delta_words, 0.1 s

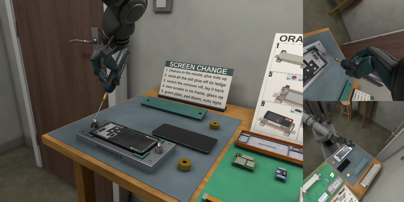R -100 142 538, 22 92 33, -83 0 56, 21, tips 12 21 104, 19 55 105, 6 55 105. Base. Camera 286, 1 34 94, 100 -2 0

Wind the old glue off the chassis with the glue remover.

R left 3 down 4 near 8 tipaway 0 close 15t501516496i499492498m499491496 B500500500
